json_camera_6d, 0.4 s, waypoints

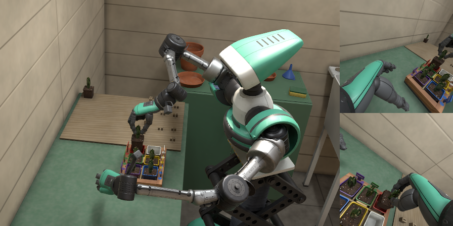R -121 67 1679, -22 83 51, -97 -23 -5, 11, tips 15 33 125, 24 58 126, 6 59 125, -10 43 56, -22 42 51. L -169 231 1475, 23 30 93, 91 27 -31, 96, tips 15 12 123, 21 -106 124, 4 -106 125, -13 -107 122, -28 -104 102. Base. Camera 1964, 7 -85 -52
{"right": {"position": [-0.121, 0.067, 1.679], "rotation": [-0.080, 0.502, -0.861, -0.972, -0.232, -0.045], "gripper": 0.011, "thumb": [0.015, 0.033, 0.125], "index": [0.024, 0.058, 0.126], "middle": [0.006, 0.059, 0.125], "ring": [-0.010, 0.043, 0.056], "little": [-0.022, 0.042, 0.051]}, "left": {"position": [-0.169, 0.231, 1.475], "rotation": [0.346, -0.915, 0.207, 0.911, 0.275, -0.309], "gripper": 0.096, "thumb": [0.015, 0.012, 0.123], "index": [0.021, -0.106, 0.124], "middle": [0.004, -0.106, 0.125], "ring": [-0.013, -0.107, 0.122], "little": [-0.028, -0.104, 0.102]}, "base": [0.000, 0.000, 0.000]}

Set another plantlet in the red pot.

{"right": {"position": [-0.122, 0.101, 1.700], "rotation": [-0.114, 0.491, -0.864, -0.969, -0.248, -0.013], "gripper": 0.000, "thumb": [0.018, 0.046, 0.121], "index": [0.023, 0.051, 0.123], "middle": [0.006, 0.055, 0.123], "ring": [-0.010, 0.043, 0.055], "little": [-0.022, 0.042, 0.051]}, "left": {"position": [-0.169, 0.231, 1.475], "rotation": [0.346, -0.915, 0.207, 0.911, 0.275, -0.308], "gripper": 0.096, "thumb": [0.015, 0.012, 0.123], "index": [0.021, -0.106, 0.124], "middle": [0.004, -0.106, 0.125], "ring": [-0.013, -0.107, 0.122], "little": [-0.028, -0.104, 0.102]}, "base": [0.000, 0.000, 0.000]}
